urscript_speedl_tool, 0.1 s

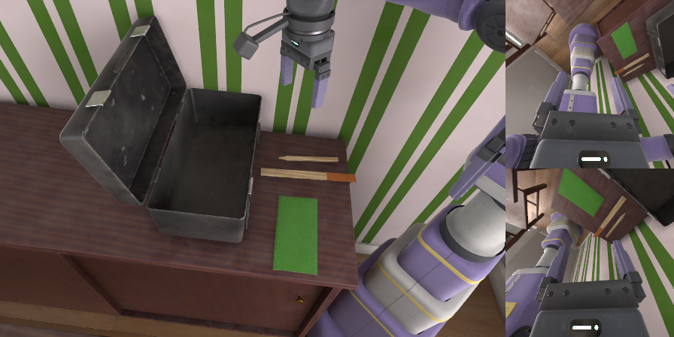R 94 330 430, 7 99 -7, -54 10 83, 68. L 226 234 140, 0 100 0, -63 0 78, 68. Camera 707, 3 78 62, 100 -4 0

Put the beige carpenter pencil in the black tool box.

speedl(in_tool([0.046, 0.017, 0.199, 0.27, -0.05, 0.46]), a=5) # right
rq_move(0) # right
speedl(in_tool([0.000, 0.000, 0.000, 0.00, 0.00, 0.00]), a=5) # left
rq_move(0) # left
